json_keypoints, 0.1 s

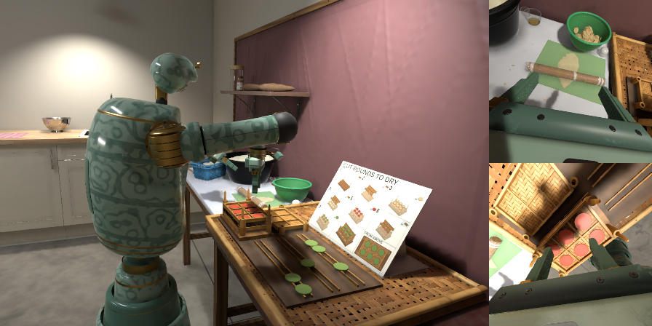R 434 5 205, -1 -2 -100, -51 -86 2, 66. L 461 403 203, 77 4 -64, 5 -100 -1, 110. Base. Camera -45 -1102 563, 35 91 -21, 93 -35 3
{"right": {"points": [435.7, 6.8, 325.3, 456.0, 41.7, 204.5, 412.1, -31.8, 206.2]}, "left": {"points": [368.8, 397.7, 280.3, 463.7, 337.7, 202.8, 457.7, 467.5, 203.8]}, "base": [0.0, 0.0, 0.000]}

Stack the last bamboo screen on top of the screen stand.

{"right": {"points": [451.5, 16.5, 330.1, 460.5, 55.9, 209.2, 440.4, -27.4, 211.0]}, "left": {"points": [368.8, 397.9, 280.3, 463.7, 337.8, 202.9, 457.7, 467.6, 203.8]}, "base": [0.1, -0.2, 0.000]}
